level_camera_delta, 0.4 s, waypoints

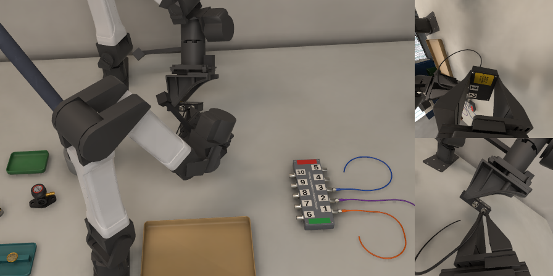R -73 823 909, -3 36 93, 70 -66 28, 8. L -112 847 968, -3 81 -59, 25 58 78, 49. Camera 931, -3 71 71, 100 4 0

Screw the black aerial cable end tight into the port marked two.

R500500500500500500520 L500501501501500500490
